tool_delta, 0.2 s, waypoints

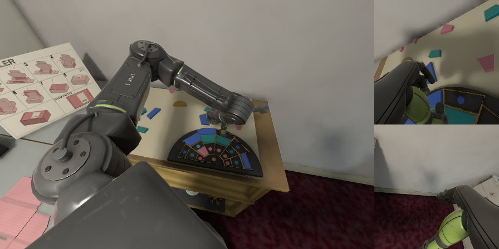R 495 281 134, 0 100 0, 70 0 72, 96, tips 15 -12 123, 21 106 124, 4 106 125, -13 107 122, -28 104 102. L 133 473 397, -1 100 -1, 21 -1 -98, 25, tips 16 -19 107, 17 -75 108, 6 -43 74, -10 -41 65, -22 -40 58. Base. Head 44 49. Camera 537, 0 75 66, 100 0 0

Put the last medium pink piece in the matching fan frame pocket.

R500500500500500500500 L562489507501501524501t500500500i500500500r500501501l501500501 B500500500
